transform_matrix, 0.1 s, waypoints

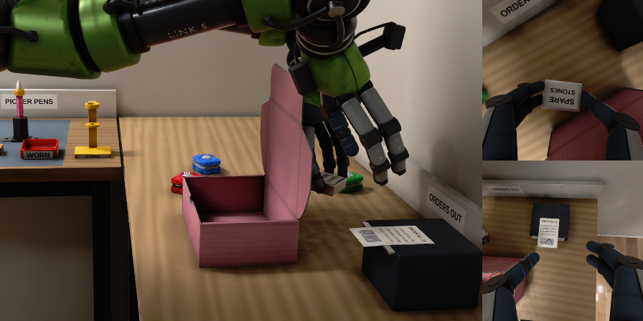R 569 -246 196, 44 7 -89, 14 -99 -1, 71, tips 0 -45 146, 12 44 147, -12 44 147. L 614 31 84, 24 -18 -95, -60 -80 0, 52, tips 0 34 145, 12 -35 146, -12 -35 146. Base. Camera 275 -1004 410, 19 94 -27, 98 -18 4
right matrix: 0.886 0.143 0.441 0.569 0.124 -0.990 0.071 -0.246 0.447 -0.008 -0.895 0.196; gripper: 0.071; thumb: 0.000 -0.045 0.146; index: 0.012 0.044 0.147; middle: -0.012 0.044 0.147
left matrix: 0.760 -0.603 0.241 0.614 -0.576 -0.798 -0.179 0.031 0.301 -0.003 -0.954 0.084; gripper: 0.052; thumb: 0.000 0.034 0.145; index: 0.012 -0.035 0.146; middle: -0.012 -0.035 0.146
base: 0.000 0.000 0.000

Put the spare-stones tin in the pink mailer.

right matrix: 0.886 0.143 0.441 0.568 0.124 -0.990 0.070 -0.245 0.447 -0.008 -0.895 0.196; gripper: 0.072
left matrix: 0.755 -0.609 0.241 0.615 -0.582 -0.793 -0.181 0.019 0.301 -0.003 -0.954 0.138; gripper: 0.038; thumb: 0.000 0.024 0.143; index: 0.012 -0.025 0.145; middle: -0.012 -0.027 0.145
base: -0.001 0.000 0.000
